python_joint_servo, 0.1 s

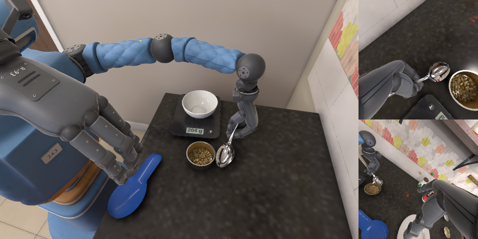R joints 152 30 -87 94 98 -97 65, 540 -113 327, 0 0 -100, 100 0 0, 96, tips 17 -13 122, 29 106 124, 6 107 125, -18 107 121. L joints 116 20 -94 44 102 -88 25, 707 197 44, -55 -13 -83, -83 5 55, 0, tips 16 -50 120, 24 -54 124, 6 -53 124, -12 -45 118. Torso joints 148. Camera 720 -222 549, -28 62 -74, 94 34 -6
right.servo_j([2.661, 0.518, -1.514, 1.635, 1.709, -1.693, 1.128])
right.gripper.move(0.096)
right.move_thumb(0.017, -0.013, 0.122)
right.move_index(0.029, 0.106, 0.124)
right.move_middle(0.006, 0.107, 0.125)
right.move_ring(-0.018, 0.107, 0.121)
left.servo_j([2.017, 0.355, -1.649, 0.767, 1.784, -1.542, 0.443])
left.gripper.move(0.000)
left.move_thumb(0.016, -0.050, 0.120)
left.move_index(0.024, -0.054, 0.124)
left.move_middle(0.006, -0.053, 0.124)
left.move_ring(-0.012, -0.045, 0.118)
torso.move(0.148)

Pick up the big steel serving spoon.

left.servo_j([1.997, 0.353, -1.647, 0.761, 1.774, -1.524, 0.438])
left.move_thumb(0.023, -0.078, 0.103)
left.move_index(0.022, -0.034, 0.114)
left.move_middle(0.006, -0.042, 0.118)
left.move_ring(-0.012, -0.045, 0.119)
